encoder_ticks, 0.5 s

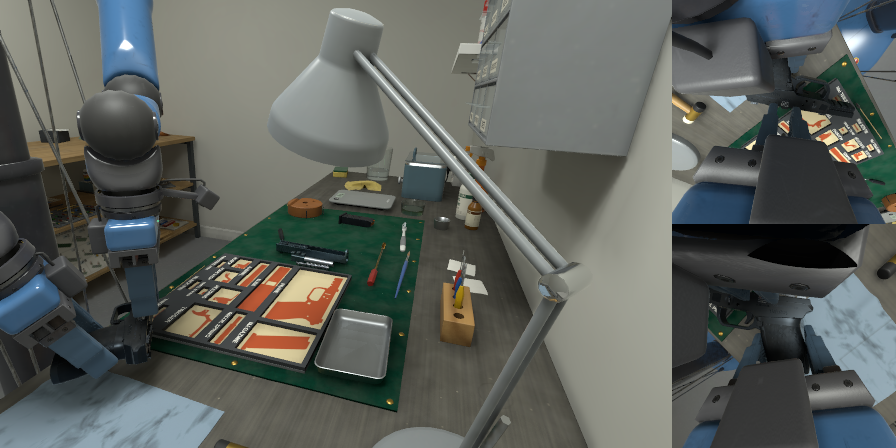R joints 26 -10 108 27 -92 -78, 399 -258 66, 26 37 -89, 82 -57 0, 55. L joints -50 31 64 0 -95 -92, 425 -198 103, 0 0 -100, -61 79 0, 20. Torso joints 845. Base. Camera 765 -539 374, -23 91 -34, 96 26 5
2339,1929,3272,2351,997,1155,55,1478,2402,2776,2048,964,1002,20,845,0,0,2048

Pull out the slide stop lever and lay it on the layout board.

2340,1929,3273,2352,996,1155,46,1480,2404,2744,2048,994,1000,20,845,0,0,2048
